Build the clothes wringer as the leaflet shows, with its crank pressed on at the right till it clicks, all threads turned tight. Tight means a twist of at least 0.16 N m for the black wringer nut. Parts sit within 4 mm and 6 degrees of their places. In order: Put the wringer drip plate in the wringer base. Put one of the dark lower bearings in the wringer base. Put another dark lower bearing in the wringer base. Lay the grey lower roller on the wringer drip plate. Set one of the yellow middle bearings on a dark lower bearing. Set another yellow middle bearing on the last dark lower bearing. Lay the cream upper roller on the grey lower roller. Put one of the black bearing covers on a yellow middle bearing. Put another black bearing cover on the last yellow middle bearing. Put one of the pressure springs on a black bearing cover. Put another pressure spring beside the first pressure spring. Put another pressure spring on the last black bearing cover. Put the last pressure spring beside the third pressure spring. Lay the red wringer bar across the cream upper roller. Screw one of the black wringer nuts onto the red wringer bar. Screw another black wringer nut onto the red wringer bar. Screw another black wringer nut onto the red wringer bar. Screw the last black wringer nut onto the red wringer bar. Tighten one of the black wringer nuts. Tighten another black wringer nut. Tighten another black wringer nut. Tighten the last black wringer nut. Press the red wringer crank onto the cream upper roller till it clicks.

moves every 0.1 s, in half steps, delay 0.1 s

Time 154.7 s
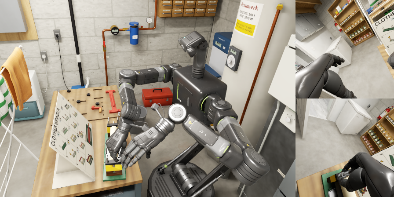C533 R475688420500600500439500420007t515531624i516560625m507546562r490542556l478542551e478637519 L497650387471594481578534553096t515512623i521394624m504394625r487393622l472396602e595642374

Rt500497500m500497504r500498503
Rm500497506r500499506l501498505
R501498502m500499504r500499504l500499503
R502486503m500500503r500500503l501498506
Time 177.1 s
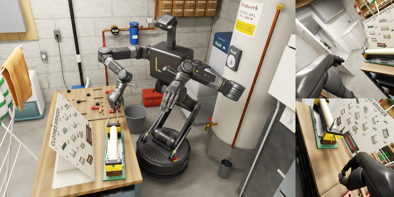C533 R458695525500600500439500420002t515534624i516559626m506544564r490541557l478541551e430638612 L532650472483594470547534581096t515512623i521394624m504394625r487393622l472396602e625642504

R482432408
R480432409
R481436411
R483438414e564478435
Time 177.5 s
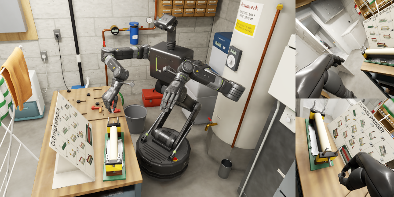C533 R455682505500600500439500420003t515534624i516559626m506545563r490542556l478542551e439633599 L532650473483594470547534581096t515512623i521394624m504394625r487393622l472396602e625642504

R485446425e563482443
R489456443497500502500e555484455
R493474465e538496470
Rt502510498m500500499r500501500
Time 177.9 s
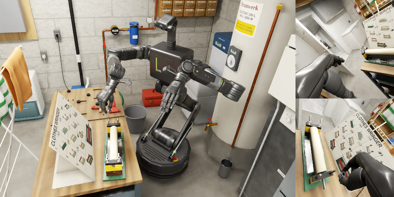C533 R452671489500600500440500420003t515534624i516559626m506545563r490542556l478542551e452629588 L532650472483594470547534581096t515512623i521394624m504394625r487393622l472396602e625642504

hold
R498498504
hold
hold
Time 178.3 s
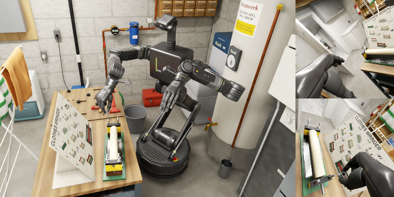C533 R451670487499600499439499420003t516534625i516559626m506545563r490543556l478542551e454629586 L531650473483594470547534581096t515512623i521394624m504394625r487393622l472396602e625642504

R510506497
R515514491
R514516492
R506514499
